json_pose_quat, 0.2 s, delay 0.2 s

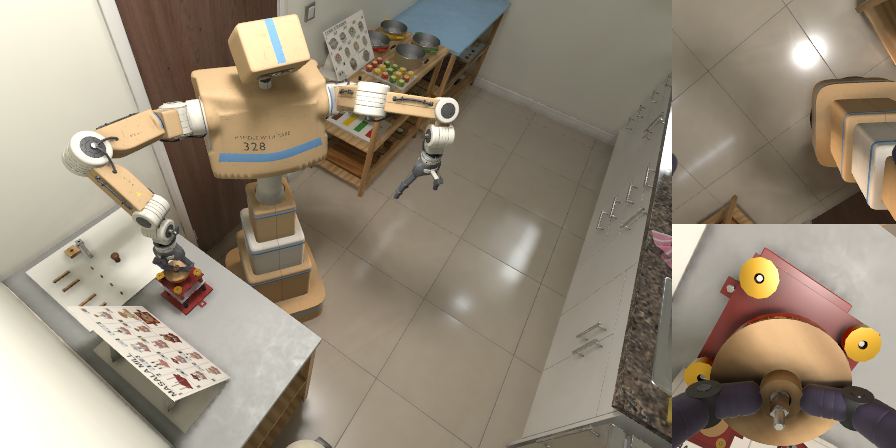R 322 -392 172, 0 0 -100, 42 91 0, 18, tips 0 -19 130, 0 16 130. L 385 414 403, 0 0 -100, 0 -100 0, 126, tips 0 75 146, 0 -74 147. Base. Camera 1053 -222 1305, -54 29 -79, 34 93 10
{"right": {"position": [0.322, -0.392, 0.172], "rotation": [0.001, 0.215, 0.977, -0.002], "gripper": 0.018, "thumb": [0.000, -0.019, 0.130], "index": [0.000, 0.016, 0.130]}, "left": {"position": [0.385, 0.414, 0.403], "rotation": [0.001, -1.000, 0.000, 0.001], "gripper": 0.126, "thumb": [0.000, 0.075, 0.146], "index": [0.000, -0.074, 0.147]}, "base": [0.000, 0.000, 0.000]}

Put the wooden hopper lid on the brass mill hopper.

{"right": {"position": [0.321, -0.392, 0.169], "gripper": 0.020, "thumb": [0.000, -0.021, 0.130], "index": [0.000, 0.017, 0.130]}}
